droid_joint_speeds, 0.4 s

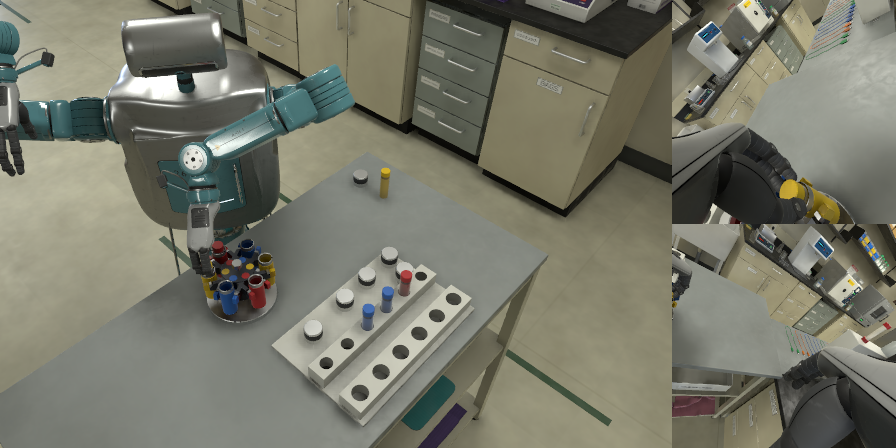R joints 144 77 -59 131 115 -115 60, 299 -314 322, 0 0 -100, 100 -1 0, 96, tips 15 -12 123, 21 106 124, 4 106 125. L joints 142 16 -114 118 80 -68 103, 480 26 133, 1 0 -100, -100 1 -1, 18, tips 15 -29 124, 22 -62 125, 4 -62 125. Torso joints 208. Base. Camera 1280 200 1016, -71 9 -70, 12 99 1

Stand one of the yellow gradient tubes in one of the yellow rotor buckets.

[0.00, 0.00, 0.00, 0.00, 0.00, 0.00, 0.00, 0.00, 0.000, 0.000, 0.000, 0.000, 0.000, 0.000, 0.000, 0.000, 0.000, -0.01, 0.00, -0.01, 0.00, -0.02, 0.01, 0.01, 0.97, 0.001, -0.002, 0.001, -0.001, 0.001, 0.001, 0.000, 0.000, 0.000, 0.000, 0.000, 0.000, 0.000]
